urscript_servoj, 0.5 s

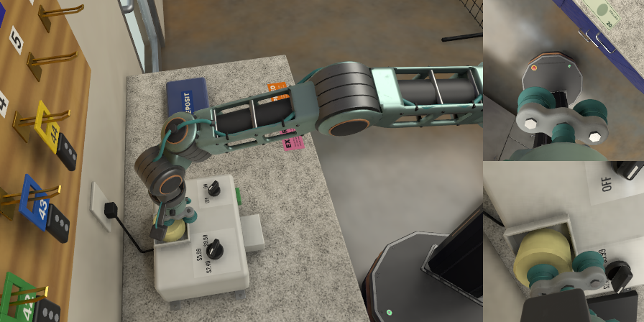R joints 112 40 -31 42 -34 -61 118, 544 -701 162, 0 0 -100, -72 70 0, 40. L joints 153 -2 64 81 67 -64 158, 452 -29 483, 4 -7 -100, -28 -96 6, 40. Torso joints 790. Camera 734 -357 914, -42 -36 -83, -59 80 -4
servoj([1.9603, 0.6922, -0.5406, 0.7371, -0.5860, -1.0656, 2.0547]) # right
rq_move(0) # right
servoj([2.6624, -0.0351, 1.1122, 1.4126, 1.1629, -1.1213, 2.7647]) # left
rq_move(0) # left
set_torso([0.790])

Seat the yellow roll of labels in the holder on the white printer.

servoj([2.2637, 0.3826, -0.9150, 1.3635, -0.6168, -0.5985, 1.9588]) # right
servoj([2.6623, -0.0384, 1.1110, 1.4093, 1.1628, -1.1232, 2.7639]) # left
